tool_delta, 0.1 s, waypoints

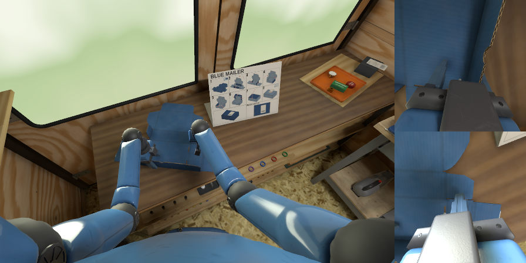R 3 823 502, -4 95 32, 99 0 11, 0. L -213 842 391, 25 97 -3, -12 0 -99, 60. Base. Head 0 56. Camera 860, 0 83 56, 100 0 0

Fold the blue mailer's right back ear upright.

R503518505497499509501 L498500506498500499501 B500500500 E502500
